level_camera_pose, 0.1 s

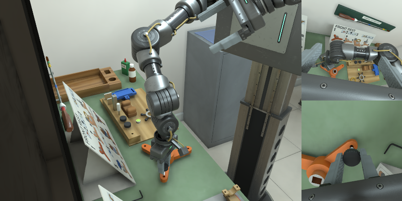R 33 761 701, 0 100 0, -54 0 -84, 31. L 141 252 678, -82 56 10, -12 -34 93, 110. Base. Camera 843, -1 56 83, 100 2 0
R508690425500600500446500416031 L535563420418556510488466593110 B500500500

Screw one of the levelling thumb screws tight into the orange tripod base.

R508692425500600501446500416021
